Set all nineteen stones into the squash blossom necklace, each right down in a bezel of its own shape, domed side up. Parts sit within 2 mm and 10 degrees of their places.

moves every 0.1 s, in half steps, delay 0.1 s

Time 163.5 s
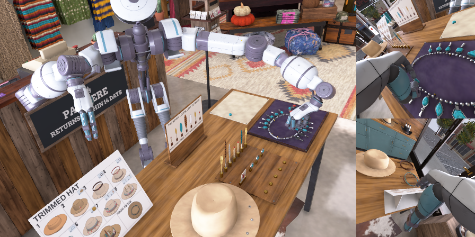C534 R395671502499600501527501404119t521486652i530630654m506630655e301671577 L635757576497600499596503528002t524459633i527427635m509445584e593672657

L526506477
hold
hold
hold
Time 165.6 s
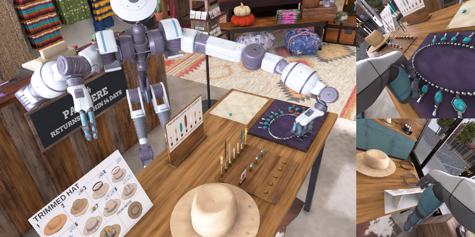C534 R395671502499600501527501404119t521486652i530630654m506630655e301671577 L640763573500600501593500536002t524459633i527428635m509445584e588678648

Lt500501500i500499500
hold
L500498500t500502500i500498500
L500496500t500502500i499496500m500501504
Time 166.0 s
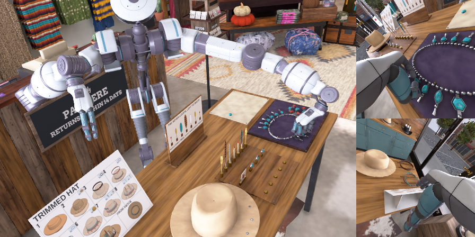C534 R395671502499600501527501404119t521486652i530630654m506630655e301671577 L640763573500600501593500536004t524460633i527427635m509445584e588678648

L500488500t500501500m500501506
L498480502t501500500i500498500m500500506
L482474515t501501500i500498500m500500504
L463474529500502500500t500501500m500500503e543452595
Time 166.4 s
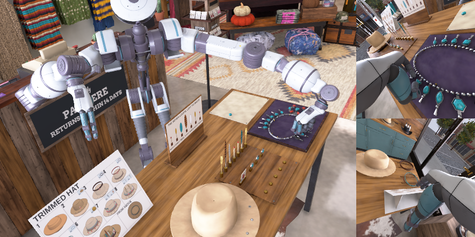C534 R395671502499600501527501404119t521486652i530630654m506630655e301671577 L640760573500600501593499536006t524461633i526423635m509446590e589676650

L443480547500502500500
L426492558500504500500
L416496564
L405500569498504502500
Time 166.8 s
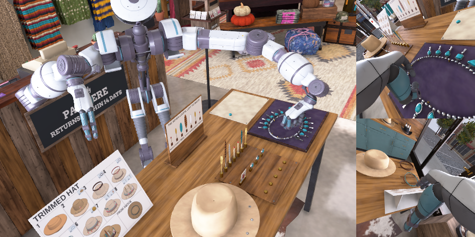C534 R395671502499600501527501404119t521486652i530630654m506630655e301672577 L627757583502600502594498534008t524462633i526422635m509446593e598667673

L399500576500506502500
L397500580500506502500e504480611
L395498577500506502500
L395500577
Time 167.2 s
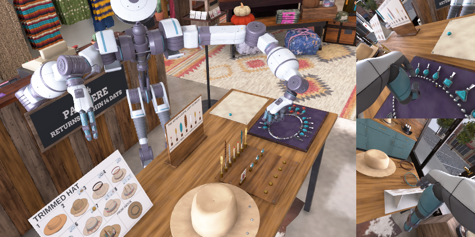C534 R395671502499600501527501404119t521486652i530630654m506630655e301671577 L606757598503600501595497531008t524462633i526422635m509446593e600663697

L395504579502504502500
L397502580500506502500
L397500578500506502500
L397500578500506502500e483494578
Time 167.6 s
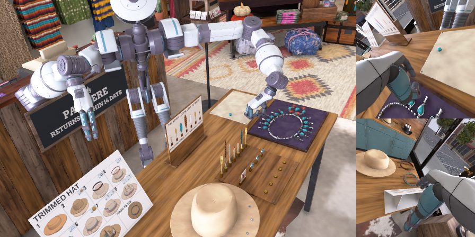C534 R395671502499600501527501404119t521486652i530630654m506630655e301671577 L584757614504600501596496527008t524462633i526422635m509446593e599661717

L397504578e480496571
L397510580502504502500e483496568
L407516570502506502500e487492552
L427526554e491498531
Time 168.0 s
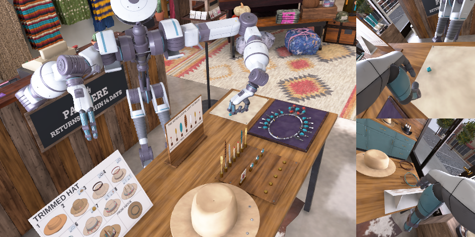C534 R395671502499600501527501404119t521486652i530630654m506630655e301672577 L563758630504600501597496524008t524462633i526422635m509446593e595659732

L454524533
L480514516
hold
hold
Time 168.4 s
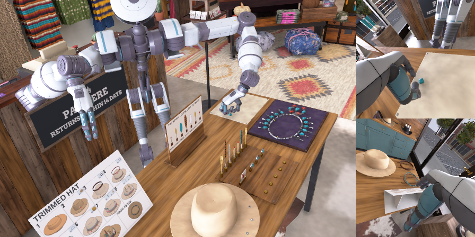C534 R395671502499600501527501404119t521486652i530630654m506630655e301672577 L554762636504600501597496523008t524462633i526422635m509446593e593659737

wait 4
L500500502
hold
hold
hold
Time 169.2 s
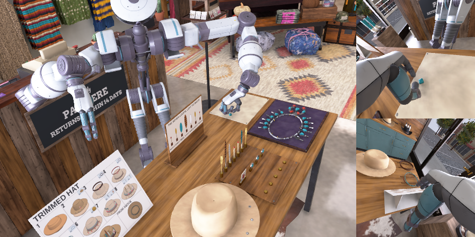C534 R395671502499600501527501404119t521486652i530630654m506630655e301672577 L554762637503600501597497523008t524462633i526422635m509446593e593659737

L498508508
L497516514
L497520514
L498518510t500498500i500502500
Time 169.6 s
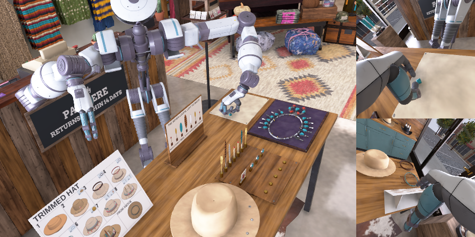C534 R395671502499600501527501404119t521486652i530630654m506630655e301672577 L554764638503600501597497523008t524462633i526422635m509446593e593659738

L499514504t500494500i500505500
L500508500
L500504500i501505500
Lt500497500i501505500
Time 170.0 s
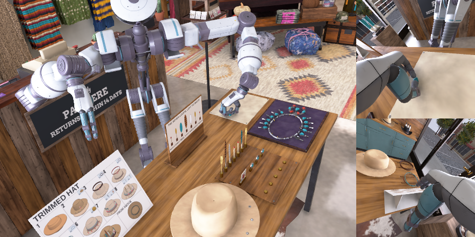C534 R395671502499600501527501404119t521486652i530630654m506630655e301672577 L554767639503600501597497523000t524457633i527426636m509446593e593659737

Lt500501499i500502499
Lt500500498i500502498m500500497
Lt501497498i501504498m500501496
hold
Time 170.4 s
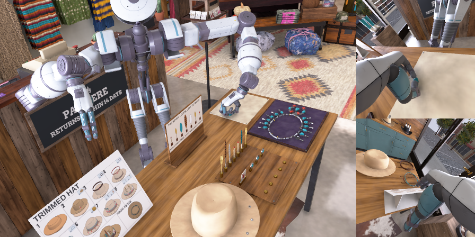C534 R395671502499600501527501404119t521486652i530630654m506630655e301672577 L554767639503600501597497523001t524458633i527427635m509446591e593659737

L500498500m500500496
L500488500t500497499i500503499
L503476497m500500497
L518458483500498500500m500499498
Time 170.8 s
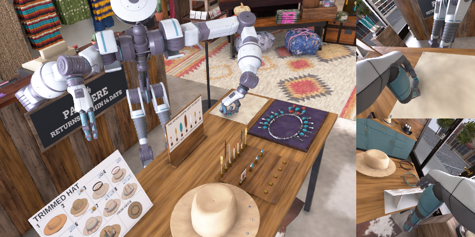C534 R395671502499600501527501404119t521486652i530630654m506630655e301672577 L554765639503600501597497523001t524458633i527427636m509446586e593659738

L536448465500496500500
L564462440500492500500
L585488420500488500500
L596502408500484500500
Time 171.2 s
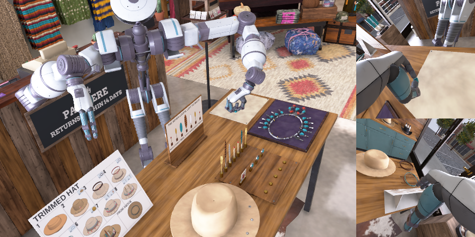C534 R394671502499600501527501404119t521486652i530630654m506630655e301672577 L564757630503600501596497527001t524458633i527427636m509445585e593658737

L598502407500484500500
L597500411500486498500
L595500412498486498500
L595500412498486498500
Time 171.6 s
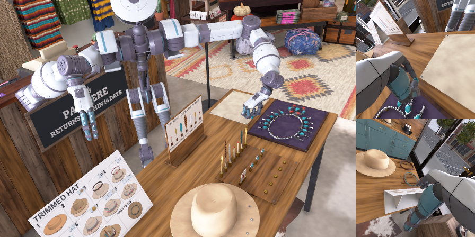C534 R395671502499600501527501404119t521486652i530630654m506630655e301672577 L584757611502600502593497537001t524458633i527427636m509445585e598661721

L597502411500484498500e511504412
L598502409500484498500
L598500407498486498500
L595502410499486496500
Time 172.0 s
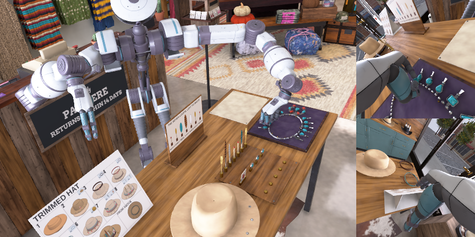C534 R395671502499600501527501404119t521486652i530630654m506630655e301672577 L605757593501600502588498547001t524458633i527427636m509445585e600662703

L597502411499484496500
L597502411499484496500e488518385
L593506414500486498500e478520376
L575506428501488496500e476518392
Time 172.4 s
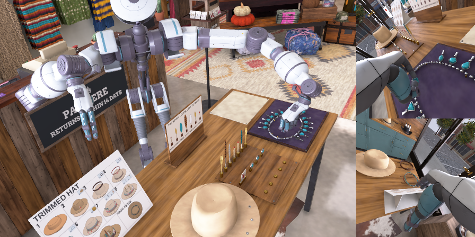C534 R395671502499600501527501404119t521486652i530630654m506630655e301672577 L625757574501600502583498556001t524458633i527427636m509445585e599666680

L552508450501492496500e476516421
L528504475499496496500
hold
hold
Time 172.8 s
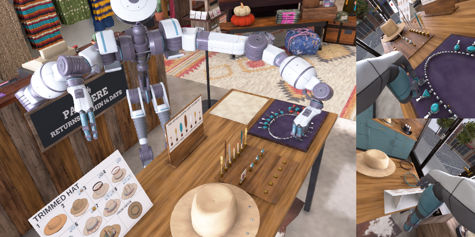C534 R395671502499600501527501404119t521486652i530630654m506630655e301671577 L634758565502600502580497560001t524458633i527427636m509445585e595670662

hold
L497510505502500500500
L492520510504502501500
L491520512504502501500
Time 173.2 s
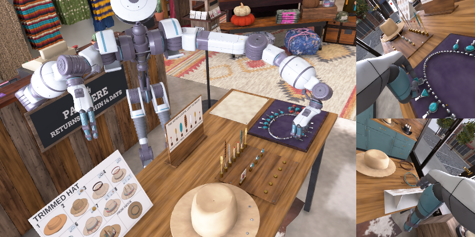C534 R395671502499600501527501404119t521486652i530630654m506630655e301671577 L634759566502600503580497560001t524458633i527427636m509445585e595670662

L494514509
L499512504
L500510502
L500508500
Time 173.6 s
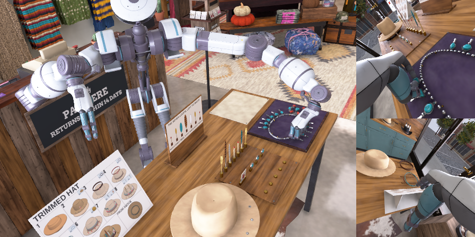C534 R395671502499600501527501404119t521486652i530630654m506630655e301671577 L633762568502600504580496560001t524458633i527427636m509445585e595671663

L500508498
hold
hold
hold
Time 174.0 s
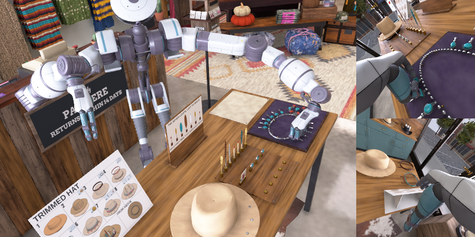C534 R395671502499600501527501404119t521486652i530630654m506630655e301671577 L633763568502600504580496560001t524458633i527428636m509445585e595672662

Lt500499500i500502499
L500500500t500501500i500501500
Li500499500
Lt500501500
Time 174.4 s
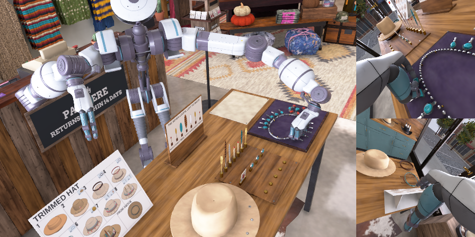C534 R395671502499600501527501404119t521486652i530630654m506630655e301671577 L633763568502600504580496560002t524459634i527428635m509445585e595672662

L500498500500500502500t500501500i500498500
L500494500t500502500i500498500
L500486500t500501500i499497500m500500503
L500476500m500500505
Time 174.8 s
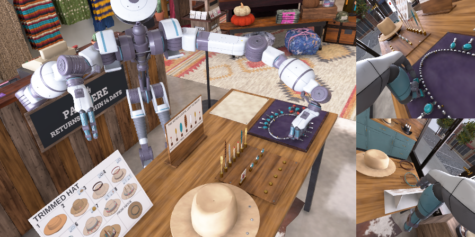C534 R395671502499600501527501404119t521486652i530630654m506630655e301671577 L633763568501600504580497560004t524460633i527426635m509445585e595672662

L505454503t500503500i499495500m500500506
L513434505t500506500i499493500m500500505e505464513
L525420509t500509500i499491499
L536414514t501510500i499490500
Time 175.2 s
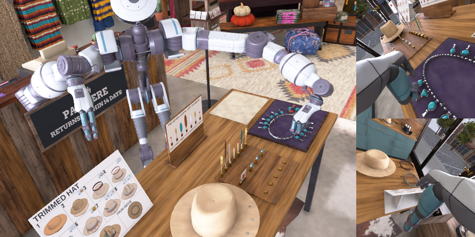C534 R395671502499600501527501404119t521486652i530630654m506630655e301671577 L635752568501600503580497560012t524464633i526419635m509446592e596668665

L549422519t501510502i499489501
L559432519t499511507i498489507
L567450523t497509508i498494507
L569462523i498496506
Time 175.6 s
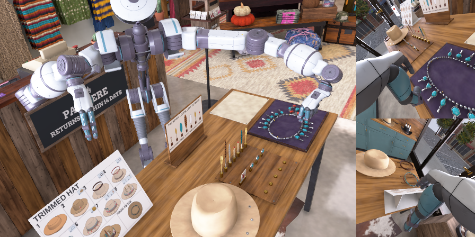C534 R395671502499600501527501404119t521486652i530630654m506630655e301671577 L645736572501600503580497560032t524477638i524405640m509445592e596663664

L559476519i499498504
L546486514502500498500t499501502
L527494510i500499501
Lt501501501
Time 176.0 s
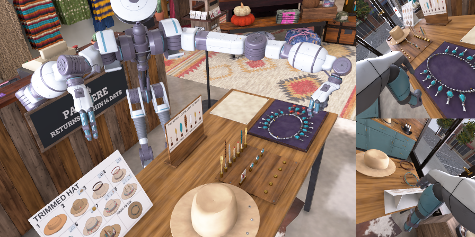C534 R395671502499600501527501404119t521486652i530630654m506630655e301671577 L657731577501600503580498560038t521482643i522402645m509445592e591664649

L502502500
hold
hold
hold
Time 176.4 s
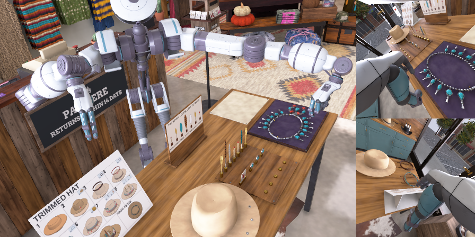C534 R395671502499600501527501404119t521486652i530630654m506630655e301671577 L657731577501600504580497560038t522482643i522402645m509445592e589665645

hold
hold
hold
hold
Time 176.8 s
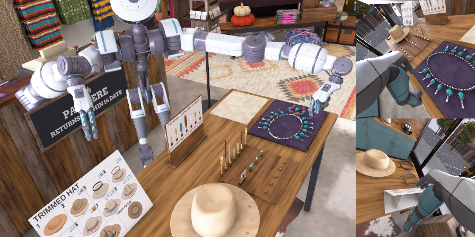C534 R395671502499600501527501404119t521486652i530630654m506630655e301671577 L657731577501600504580497560038t522482643i522402645m509445592e589665645

hold
hold
hold
hold
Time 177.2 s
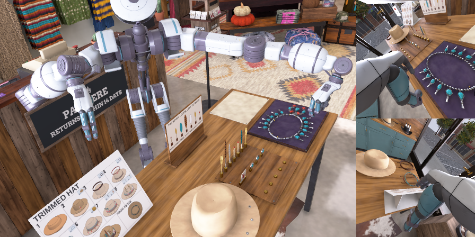C534 R395671502499600501527501404119t521486652i530630654m506630655e301671577 L657731577501600504580497560038t522482643i522402645m509445592e589665645

hold
hold
hold
hold
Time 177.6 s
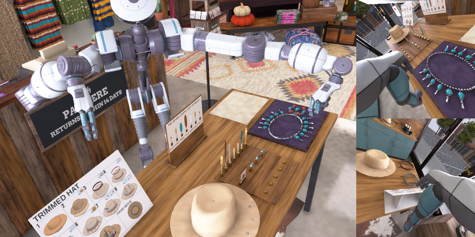C534 R395671502499600501527501404119t521486652i530630654m506630655e301671577 L657731577501600504580497560038t522482643i522402645m509445592e589665645

done
